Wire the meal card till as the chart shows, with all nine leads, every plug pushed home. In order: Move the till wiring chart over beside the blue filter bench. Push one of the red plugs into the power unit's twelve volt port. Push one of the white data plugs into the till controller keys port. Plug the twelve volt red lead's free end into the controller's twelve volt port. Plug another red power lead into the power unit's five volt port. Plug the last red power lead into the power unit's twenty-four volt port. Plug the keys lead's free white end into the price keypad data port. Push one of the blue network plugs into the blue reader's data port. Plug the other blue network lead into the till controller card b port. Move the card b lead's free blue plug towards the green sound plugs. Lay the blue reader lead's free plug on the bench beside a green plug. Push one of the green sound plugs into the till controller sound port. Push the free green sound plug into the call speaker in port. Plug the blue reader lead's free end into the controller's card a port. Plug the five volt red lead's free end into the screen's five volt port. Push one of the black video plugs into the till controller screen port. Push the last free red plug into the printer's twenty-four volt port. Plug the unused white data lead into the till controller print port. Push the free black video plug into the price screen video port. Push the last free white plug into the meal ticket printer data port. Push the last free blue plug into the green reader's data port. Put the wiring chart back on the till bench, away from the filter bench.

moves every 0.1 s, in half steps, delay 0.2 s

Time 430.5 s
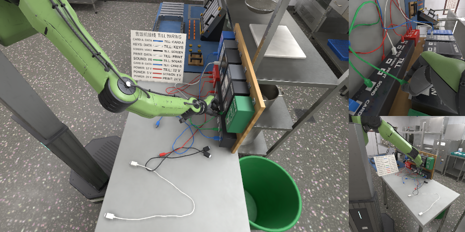C551 R561660384579561490510503599001t515536624i516559625m507546562r490543556e469586340

R494484501499498504500
R496484501
R500484500500498502500
R500490500
hold
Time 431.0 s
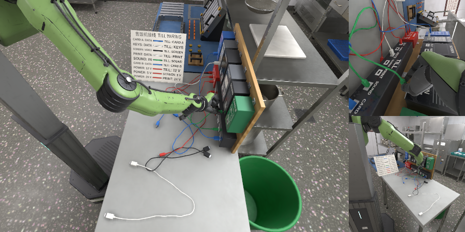C551 R560656384577563491508504600001t515536624i516559625m507546562r490543556e470580336

hold
hold
hold
hold
hold
R498498500500500500500
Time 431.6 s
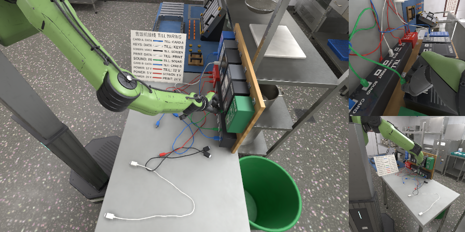C551 R560656384577564491508504600001t515536624i516559625m507546562r490543556e471579336

R498498500502500502500
R498496498512498506500
R495496497519498510500
R493494497522498514500
R489494498517498513500
R486492501502498510500
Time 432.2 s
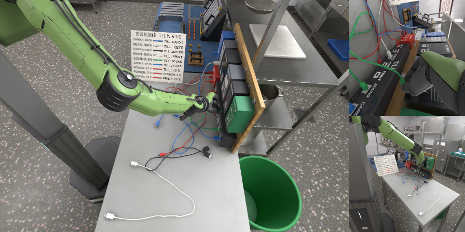C551 R559655384573568498507495600001t515536624i516559625m507546562r490543556e471578336

R482488504489498505500
R487478507482498502500
R492470510480500502500
R496468511482500502500
R500472508488500503500
